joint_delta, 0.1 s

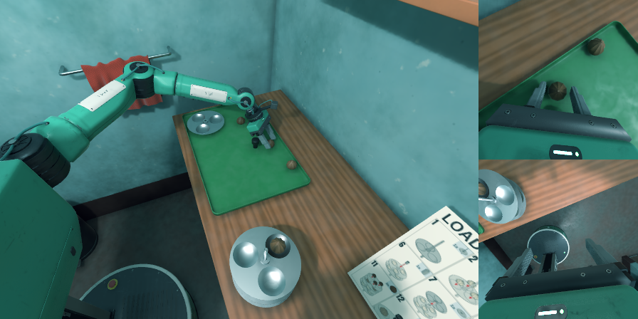R joints 124 51 -96 118 -62 98 -112, 451 -217 302, 0 0 -100, 0 -100 0, 110. L joints 92 62 -108 73 -67 47 -33, 727 484 31, 43 -30 -85, -57 -82 1, 50. Torso joints 523. Base. Camera 517 -195 706, 7 66 -74, 99 -16 -4

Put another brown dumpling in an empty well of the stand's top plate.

L499499501498501501498497 B500500500
